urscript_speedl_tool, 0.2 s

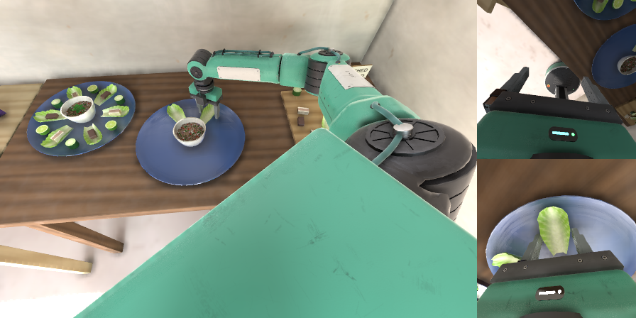R -116 620 604, 0 100 0, 91 0 -42, 62. L -511 292 223, 0 100 0, 76 0 64, 110. Head -40 58. Camera 643, 0 85 53, 100 0 0

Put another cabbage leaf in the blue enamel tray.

speedl(in_tool([0.002, 0.003, -0.041, 0.00, 0.00, 0.00]), a=5) # right
rq_move(111) # right
speedl(in_tool([0.000, 0.000, 0.000, 0.00, 0.00, 0.00]), a=5) # left
rq_move(0) # left
set_head([0.00, 0.00])
